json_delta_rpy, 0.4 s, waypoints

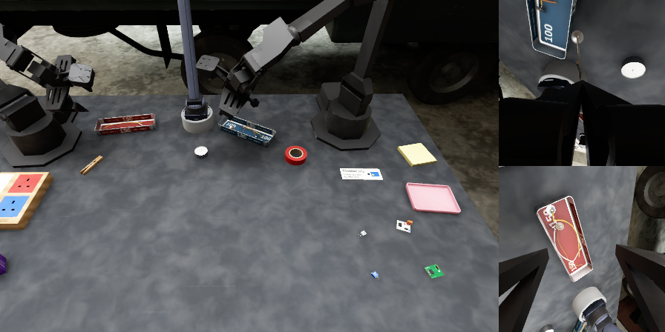R 34 -295 132, -46 25 -85, -86 11 50, 60. L 108 95 125, -36 -35 -86, 89 -39 -22, 0. Camera 774 111 614, -68 5 -73, 7 100 0

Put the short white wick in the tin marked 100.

{"right": {"grip": 0.90}, "left": {"position": {"x": -53.4, "y": 24.0, "z": -0.2}, "rotation": {"roll": -7.3, "pitch": 2.7, "yaw": -18.3}}}
